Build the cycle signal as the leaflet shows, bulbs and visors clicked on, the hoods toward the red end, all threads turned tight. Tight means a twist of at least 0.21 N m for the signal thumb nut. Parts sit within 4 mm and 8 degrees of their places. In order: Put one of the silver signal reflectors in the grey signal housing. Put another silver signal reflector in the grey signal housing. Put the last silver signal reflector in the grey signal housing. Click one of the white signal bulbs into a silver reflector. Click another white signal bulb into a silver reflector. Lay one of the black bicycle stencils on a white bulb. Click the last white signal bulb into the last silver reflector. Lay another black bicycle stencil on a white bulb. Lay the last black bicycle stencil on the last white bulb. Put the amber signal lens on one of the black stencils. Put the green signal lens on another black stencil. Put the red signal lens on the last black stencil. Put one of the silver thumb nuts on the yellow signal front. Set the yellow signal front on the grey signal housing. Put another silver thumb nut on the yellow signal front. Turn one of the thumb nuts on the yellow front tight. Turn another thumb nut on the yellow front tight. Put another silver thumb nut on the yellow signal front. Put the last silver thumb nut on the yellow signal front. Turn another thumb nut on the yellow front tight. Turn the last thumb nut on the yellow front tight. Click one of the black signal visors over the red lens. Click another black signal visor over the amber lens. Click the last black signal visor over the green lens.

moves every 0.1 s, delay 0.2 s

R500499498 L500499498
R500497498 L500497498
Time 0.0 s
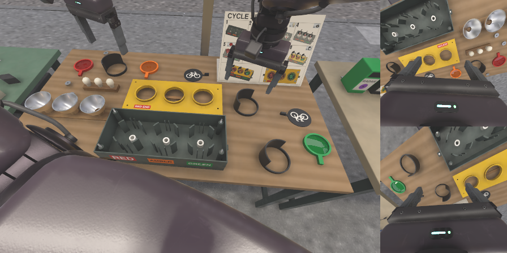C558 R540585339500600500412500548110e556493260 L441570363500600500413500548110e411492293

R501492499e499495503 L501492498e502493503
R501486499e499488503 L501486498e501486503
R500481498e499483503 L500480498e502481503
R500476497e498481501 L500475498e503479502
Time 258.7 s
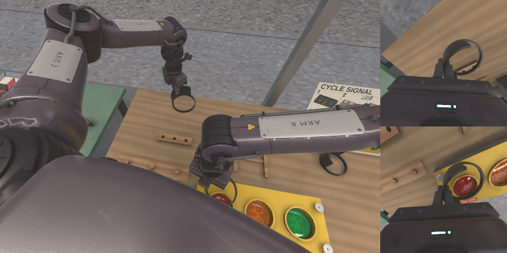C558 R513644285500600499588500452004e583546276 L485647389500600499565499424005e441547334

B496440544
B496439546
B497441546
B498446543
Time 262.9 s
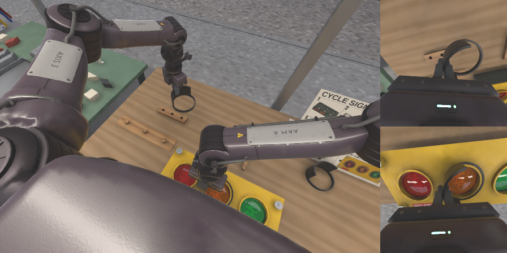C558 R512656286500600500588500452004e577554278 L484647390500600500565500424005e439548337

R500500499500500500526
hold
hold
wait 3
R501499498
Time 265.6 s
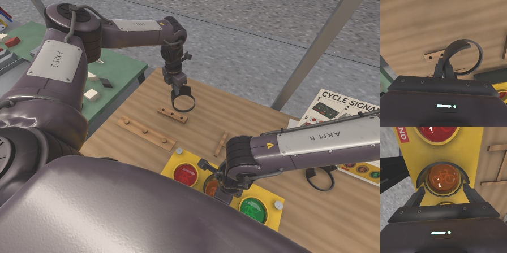C558 R525656278500600500549500587098e583542275 L484647390500600500565500424005e439547337

R501512498
R501513498
R501514498
R501515498
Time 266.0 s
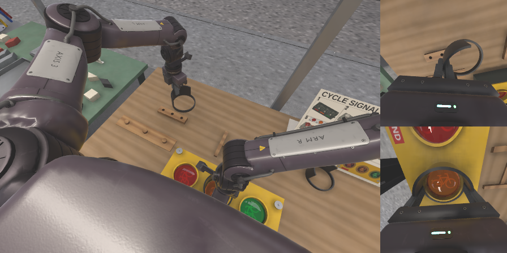C558 R525660279500600500549500587098e583544277 L484646390500600500565500424005e439548338

hold
hold
hold
R501501498e497497501 L501498479500498500500
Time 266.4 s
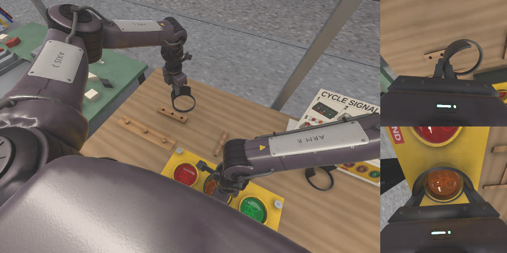C558 R525660280500600500549500587098e583544277 L484647390500600500565500424005e440548338

R501486498500500500460e502487498 L501497459500495500500
R502464499500500500460e507474493 L499494448500494500500
R504450498501503500460e512466488 L500494441500494500500
R519458502501511500500 L500496439500494500500
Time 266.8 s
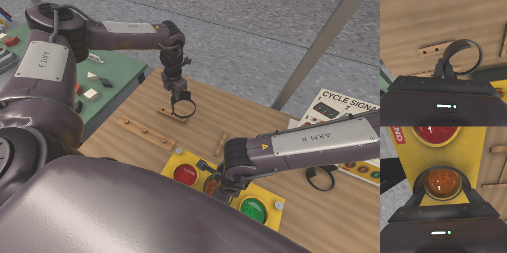C558 R525652279500600500549500587098e584538274 L483646375500600500570500428005e428546334

R535474508500520500460 L501497441500494500500
R546492512499527500463 L502498442499493500500
R552505514499531500500 L502498443499493500500
R553511515500532500500 L500498443499494500500
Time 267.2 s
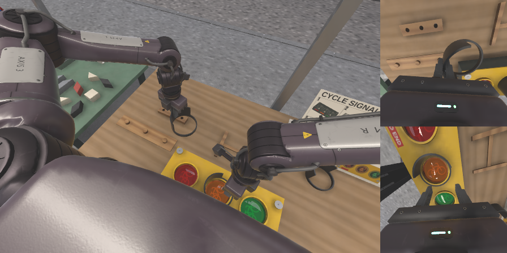C558 R539641283500600500571500570058e597530264 L483645350500600501577500436005e418548331

R552511514500531499500 L500497442499494500500e495501498
R552510513500531499500 L499498442500493500500e499501501
R552510514501532500500e524519472 L499500442500493500500e505504504
R553511514501532500500e520520475 L500504443500494500500e513507507
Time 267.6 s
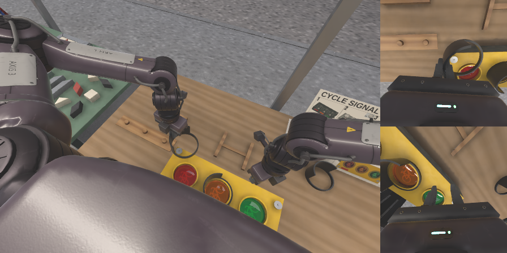C558 R562645289500600500596500528034e609534251 L482644324500600500583500444005e414549329

R554512514500531500500 L501510448499495500500
R552511515500531500500 L501517466499496500500
R551510515500531499500 L500521485
R551511515500531499500 L499514495
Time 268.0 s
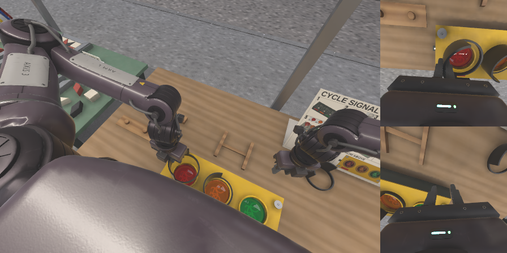C558 R585650296499600500598501479034e616540242 L482648304500600500587500451005e419553333

R550510515500531500500
R551510514501532500500 L499500499
R552510514501532499500
R552511514500531499500
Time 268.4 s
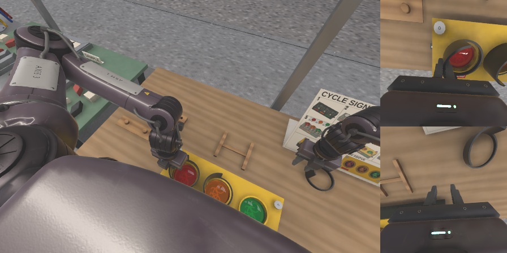C558 R609655302499600500576500435034e617546240 L482652303500600500587500451005e420555332

R550510515500530500500
R546509513500528499500
R539507511501524499500
R523504506501514499500
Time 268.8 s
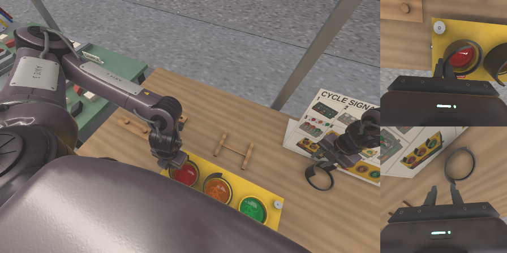C558 R631660309499600499539500408034e614553246 L482652303500600500587500451005e420555332

hold
hold
R499498499500500500500
hold
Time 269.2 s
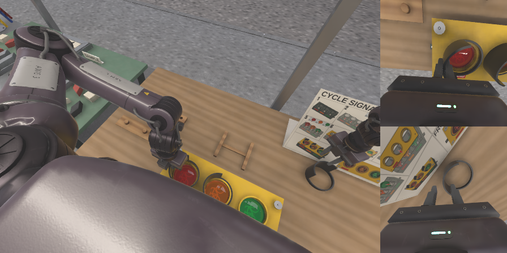C558 R637662310500600500527500404034e612556249 L482652302500600500587500451005e420555332

hold
hold
hold
L500499499
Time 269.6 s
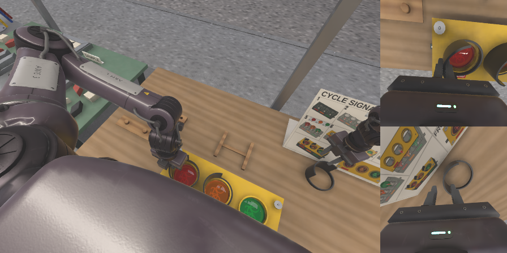C558 R638662310500600500527500404034e612556249 L482652303500600500587500451005e420555332

L501499499
hold
hold
L499500499
hold
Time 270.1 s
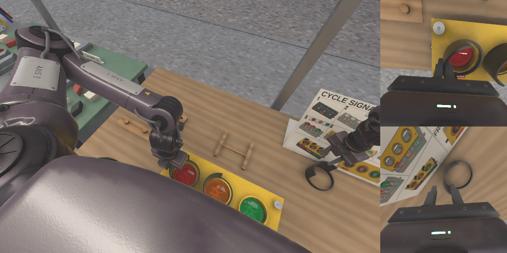C558 R638662311500600500527500404034e612556249 L482652303500600500587500451005e421555332

hold
L499500499
R499499498 L499502499
L499504499
L499505499
L499505499
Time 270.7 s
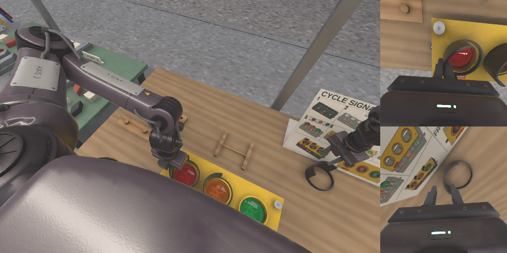C558 R638662310500600500527500404034e612556249 L482653303500600500587500451005e421556332

L499505499
L500505499
L500505499
L499499499
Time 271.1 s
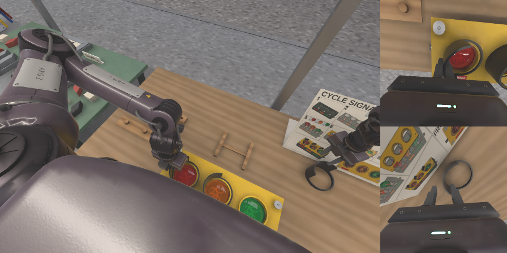C558 R638662310500600500527500404034e612556249 L482655303500600500587500451005e421557332

hold
hold
hold
hold
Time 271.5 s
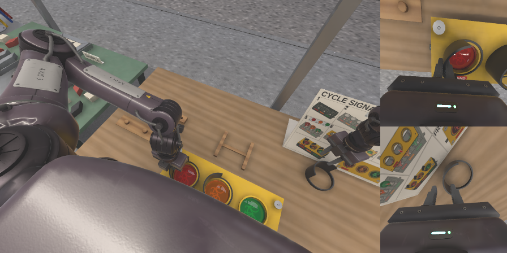C558 R638662310500600500527500404034e612556249 L482656302500600500587500451005e421557332

hold
L500500499500500500526
hold
hold
hold
